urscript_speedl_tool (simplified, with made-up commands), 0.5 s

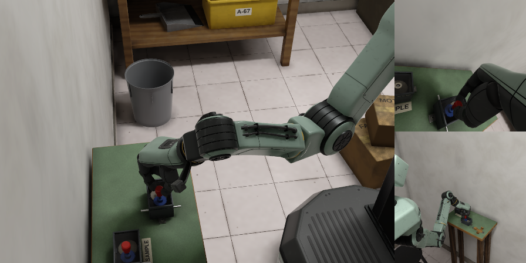R -85 860 709, -4 100 3, -80 -5 60, 2, tips 16 42 148, 22 72 150, 8 54 76, -13 52 68. Base. Camera 932, 0 69 72, 100 0 0

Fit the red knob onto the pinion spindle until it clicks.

speedl(in_tool([0.000, -0.001, 0.003, 0.00, 0.00, 0.00]), a=5)
rq_move(247)
set_thumb([-0.016, -0.081, 0.038])
set_index([-0.015, 0.080, 0.041])
set_middle([0.000, 0.000, 0.000])
set_ring([0.000, 0.000, 0.000])
set_base([0.000, 0.000, 0.000])
